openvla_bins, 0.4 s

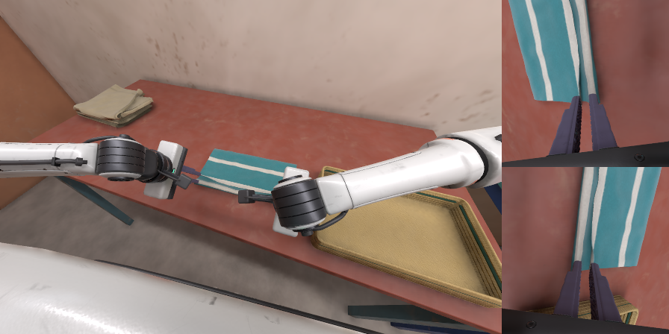R 102 92 482, 15 17 98, 23 -96 13, 13. L -179 32 534, 15 17 97, -24 96 -13, 13. Base. Head 12 50. Camera 1287, 0 -64 -77

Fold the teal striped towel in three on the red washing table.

127 126 119 114 124 131 26 127 126 120 112 125 131 25 128 128 128 128 128
